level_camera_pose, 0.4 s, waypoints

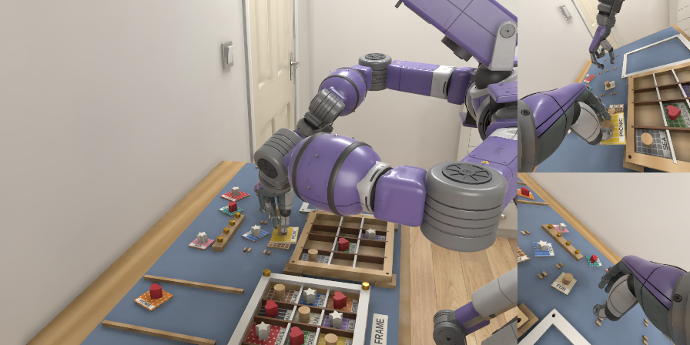R 45 458 1095, -3 100 0, -100 -3 7, 32, tips 15 23 124, 23 71 125, 6 71 125, -10 40 66. L 27 439 823, 6 100 5, 24 3 -97, 12, tips 15 -31 124, 24 -58 125, 6 -59 125, -10 -42 57. Base. Camera 531, -2 37 93, 100 5 0
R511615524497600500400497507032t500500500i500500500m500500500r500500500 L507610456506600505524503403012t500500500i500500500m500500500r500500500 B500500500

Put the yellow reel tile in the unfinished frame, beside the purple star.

R506615554499600501418498557032t499500500i501500500 L537610456512599506509505401000t502486496i499507497m500505498r500499499
